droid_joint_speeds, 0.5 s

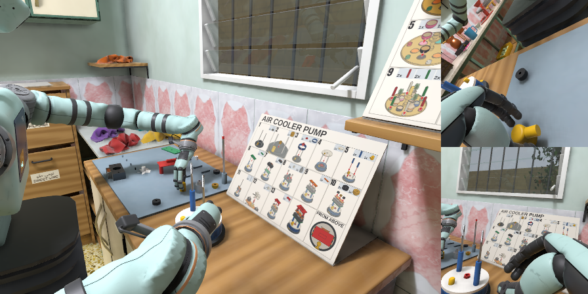R joints -19 64 26 116 141 -54 -3, 379 -345 163, 13 74 -66, 90 19 39, 12, tips 13 27 104, 18 52 106, 4 52 105. L joints 74 35 -63 64 143 -101 -59, 510 84 35, 0 0 -100, 62 78 0, 34, tips 13 -16 104, 18 -63 106, 3 -63 106. Torso joints 248. Base. Camera 203 -765 464, 45 83 -32, 88 -48 -1

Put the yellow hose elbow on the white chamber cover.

[0.00, 0.00, 0.00, 0.00, 0.00, 0.00, 0.00, 0.85, 0.000, 0.000, 0.000, 0.000, 0.000, 0.000, 0.000, 0.000, 0.000, 0.00, 0.00, 0.00, 0.00, 0.00, 0.00, 0.00, 0.81, 0.000, -0.020, 0.002, 0.000, 0.021, 0.000, 0.001, 0.022, 0.000, 0.000, 0.000, 0.000, 0.000]
